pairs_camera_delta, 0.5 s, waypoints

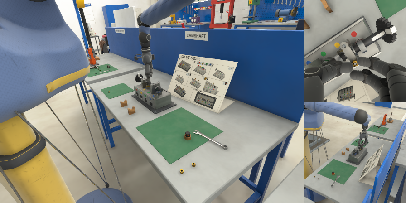R -22 -172 1147, 10 88 47, 6 -48 88, 0, tips 0 -16 159, 15 12 161, -15 -1 155. Camera 539, -10 -88 -47

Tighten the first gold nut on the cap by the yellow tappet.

position x=+1 y=+0 z=+1 rotation rx=+0.0 ry=+0.2 rz=+0.0 grip=+12 thumb thumb_x=+0 thumb_y=-4 thumb_z=+0 index index_x=+0 index_y=+4 index_z=-1 middle middle_x=+0 middle_y=+16 middle_z=+4
